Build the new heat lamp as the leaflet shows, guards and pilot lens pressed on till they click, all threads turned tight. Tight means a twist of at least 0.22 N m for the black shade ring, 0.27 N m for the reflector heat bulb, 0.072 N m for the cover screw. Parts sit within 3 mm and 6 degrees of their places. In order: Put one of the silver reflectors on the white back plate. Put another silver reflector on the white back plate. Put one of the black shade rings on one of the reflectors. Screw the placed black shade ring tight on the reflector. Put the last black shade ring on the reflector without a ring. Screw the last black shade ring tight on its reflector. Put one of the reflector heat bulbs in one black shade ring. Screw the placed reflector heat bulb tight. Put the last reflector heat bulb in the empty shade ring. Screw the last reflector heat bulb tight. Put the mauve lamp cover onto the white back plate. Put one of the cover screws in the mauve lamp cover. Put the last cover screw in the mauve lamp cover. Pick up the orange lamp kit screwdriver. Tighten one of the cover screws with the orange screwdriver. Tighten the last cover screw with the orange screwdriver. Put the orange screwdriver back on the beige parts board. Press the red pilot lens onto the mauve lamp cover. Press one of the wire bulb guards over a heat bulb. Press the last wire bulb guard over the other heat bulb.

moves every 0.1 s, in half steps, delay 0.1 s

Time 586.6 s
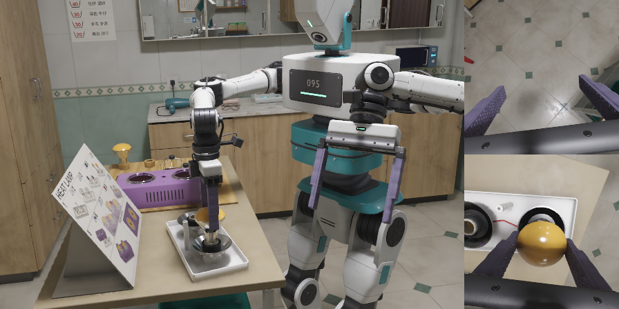C518 R478632511499600500506500400078e477561586 L548596440473586457415500553128e639555468

R500500500498606499500
R500500500498606499500
R500500500498608499500
R500500500498608499500
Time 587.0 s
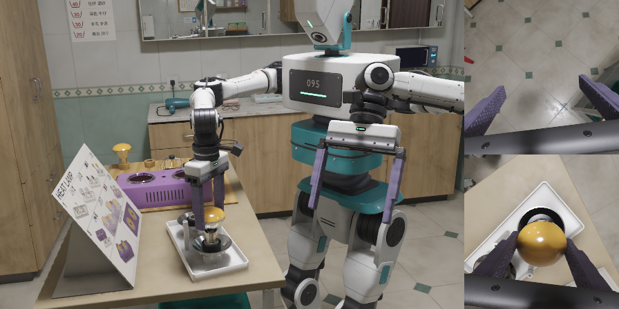C518 R478633511499600500439500421078e478562586 L548597440473586457415500553128e639555468

R500500500498608499500
R500502500498608499500
R500502500498608499500
R500502500498608499500
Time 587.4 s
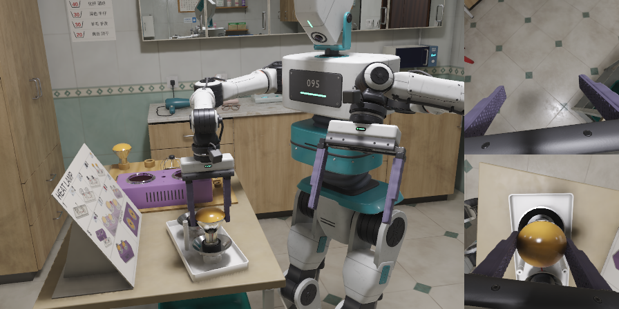C518 R478633511500600500400500502078e478562586 L548597440473586457415500553128e639555468

R500500500498606499500
R500500500498606499500
R500500500498608499500
R500500500498608499500
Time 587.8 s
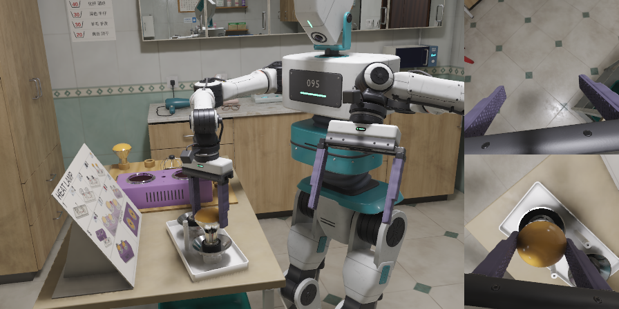C518 R478633511500600500426500567078e478562586 L548597440473586457415500553128e639555468

R500502500498608499500
R500502500498608499500
R500500500498608499500
R500500500498608499500
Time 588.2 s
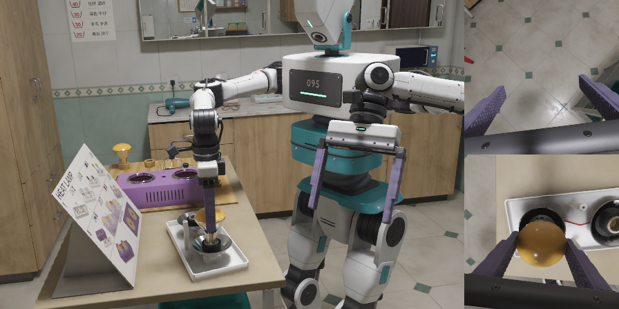C518 R478633511500600500500500600078e478563586 L548597440473586457415500553128e639555468

R500500500498608499500
R500500500498606499500
R500500500498602499500
R500500500500576500500
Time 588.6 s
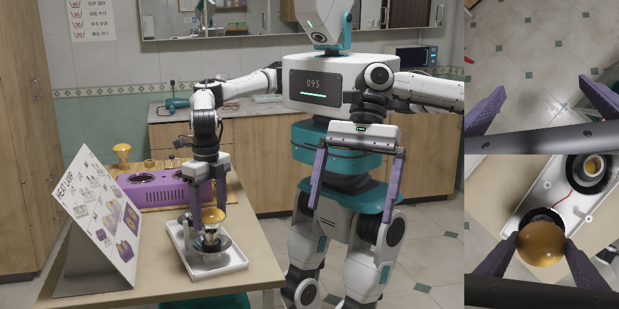C518 R478633511500600500573500568078e477563586 L548597440473586457415500553128e639555468

R500500500500544500500
R500500500499520502500
hold
R500500500500502500500
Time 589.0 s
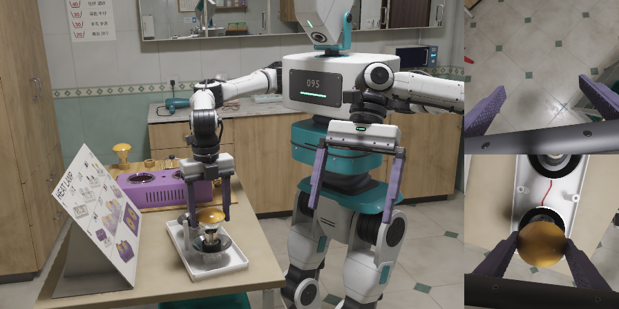C518 R478633511500600500594500534078e477563586 L548597440473586457415500553128e639555468

hold
hold
R500500500499500502511
hold
hold
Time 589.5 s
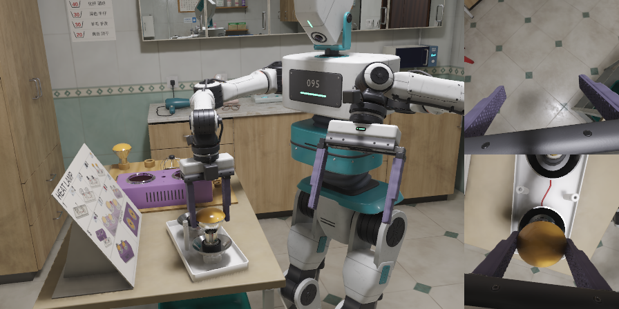C518 R478633511500600500594500533079e477563586 L548597440473586457415500553128e639555468

hold
R498500499500492500500
R500500500500454500500
R500500500500414500500
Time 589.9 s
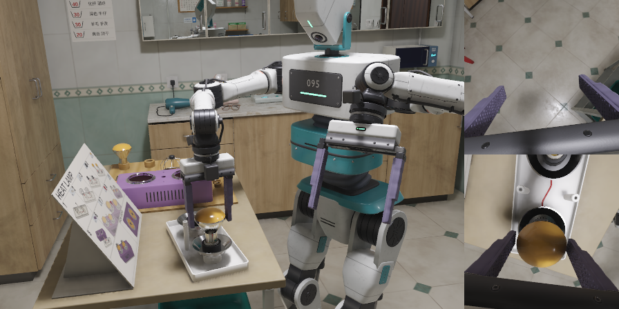C518 R478633511500600500593500536089e477563587 L548597440473586457415500553128e639555468

R500500500500396500500
R500500500500392500500
R500500500499392502500
R500500500499392502500
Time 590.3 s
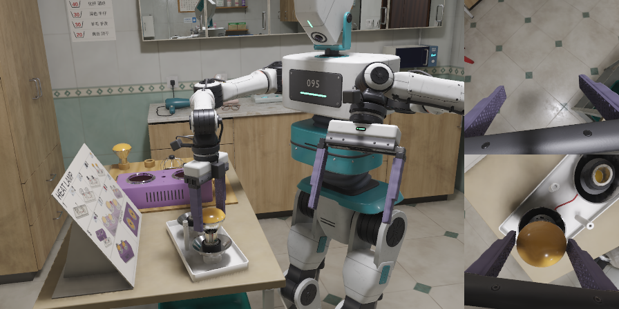C518 R478633511500600500545500589089e477563587 L548597440473586457415500553128e639555468

R500500500500392500500
R500500500500394500500
R500500500500394500500
R500500500500392500500
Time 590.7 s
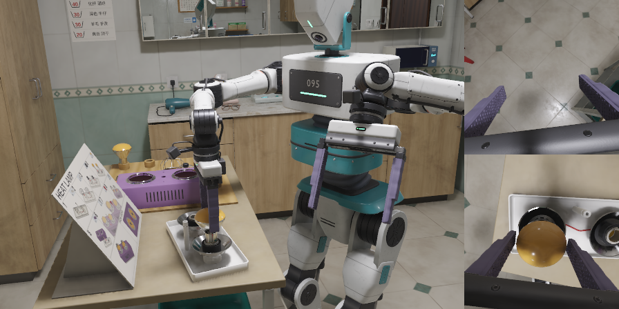C518 R478633511500600500456500590089e477562587 L548597440473586457415500553128e639555468

R501500498500392500500
R501500498499394502500
R500500500499394502500
R498500499500392500500
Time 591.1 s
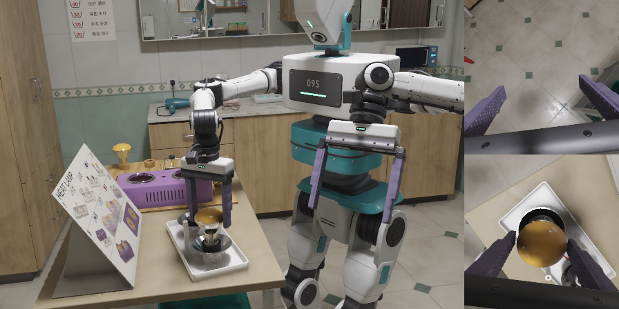C518 R479633511499600500404500528089e477562587 L548597440473586457415500553128e639555468

R500500500500392500500
R500500500500392500500
R500498500500394500500
R500500500500394500500
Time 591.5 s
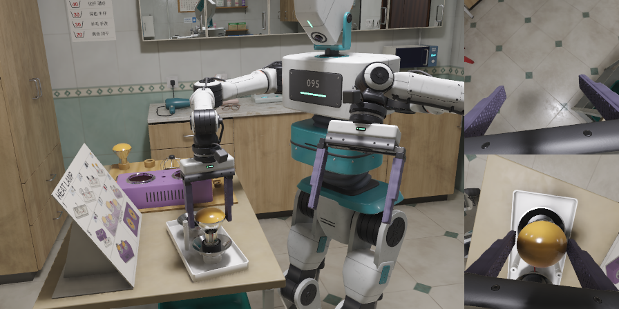C518 R478633511500600499410499457089e477562587 L548597440473586457415500553128e639555468

R500500500500392500500
R500500500502392501500
R500500500501392502500
R500500500499394502500
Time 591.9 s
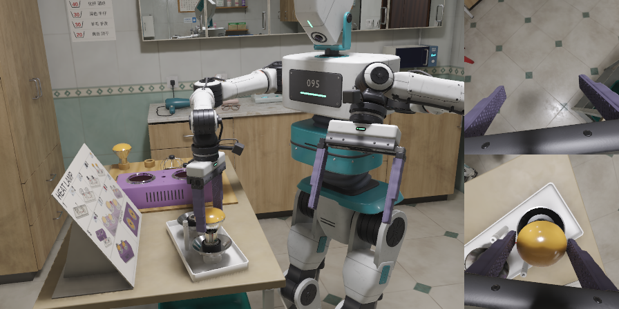C518 R478633511500600500480500402089e477562586 L548597440473586457415500553128e639555468

R500500500500394500500
R500500500500392500500
R500500500500392500500
R500500500500398500500
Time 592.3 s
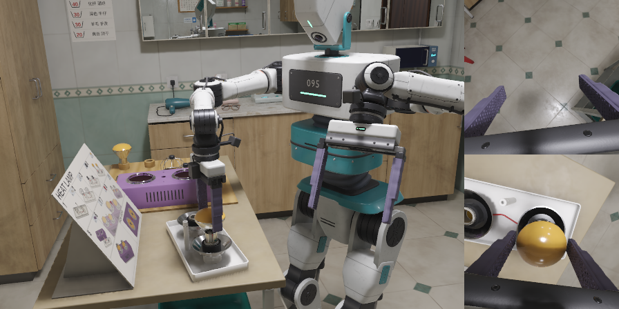C518 R478633511500600499559499419089e477562587 L548597440473586457415500553128e639555468

R500500500502426501500
R500500500501456502500
R500500500499480502500
R498500499500494500500
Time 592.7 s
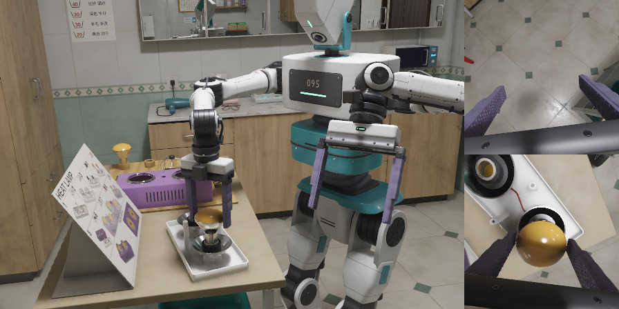C518 R479633511500600500589500455089e477562586 L548597440473586457415500553128e639555468

hold
R500500500500500500484
hold
hold
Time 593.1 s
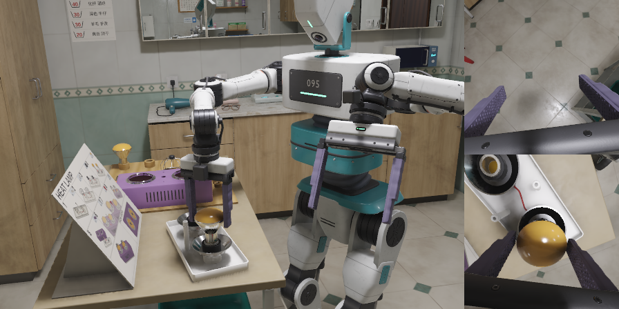C518 R478633511500600500591500458089e477562586 L548597440473586457415500553128e639555468

R500500500
hold
hold
R500500500500508500494
R500500500500546500500
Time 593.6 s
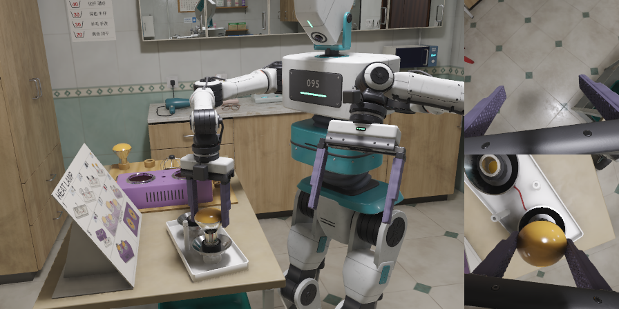C518 R478633511500600500591500458078e477562586 L548597440473586457415500553128e639555468

R500500500500586500500
R500500500498602499500
R500502500498604499500
R500502500498604499500
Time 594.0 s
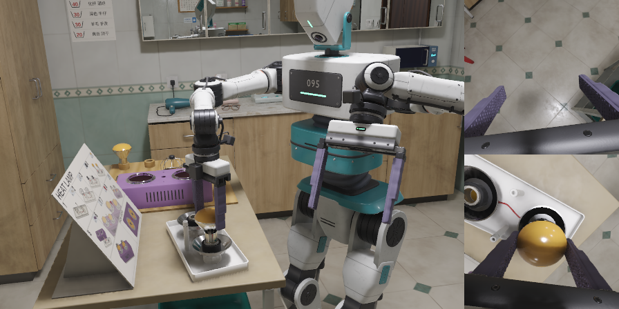C518 R478633511499600500556500417078e477562586 L548597440473586457415500553128e639555468

R500500500498604499500
R500500500498604499500
R500500500498606499500
R500500500498606499500
